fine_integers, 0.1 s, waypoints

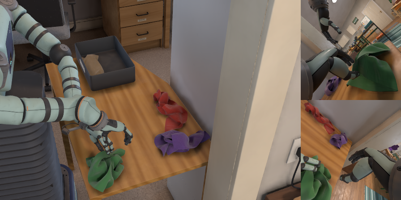R 440 -431 971, 0 1 -100, 100 0 0, 50, tips 13 8 105, 18 70 105, 4 71 105. L 403 -351 852, 33 -47 -82, -47 67 -57, 28, tips 13 -19 104, 18 -60 105, 3 -60 105. Base. Camera 367 -1332 1877, 16 76 -63, 98 -20 0
43960,-43065,97102,-22120,-22180,-74,4979,1302,803,10459,1800,7010,10550,370,7072,10540,40311,-35124,85212,-8518,27038,-8549,2829,1298,-1898,10425,1763,-5975,10512,322,-5999,10492,0,0,0

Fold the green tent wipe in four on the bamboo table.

43922,-43100,97132,-22026,-22307,-21,5019,1318,775,10458,1792,6963,10550,394,7050,10546,40331,-35261,85133,-8494,27077,-8486,2917,1308,-1816,10483,1756,-6033,10529,319,-6061,10496,0,1,0
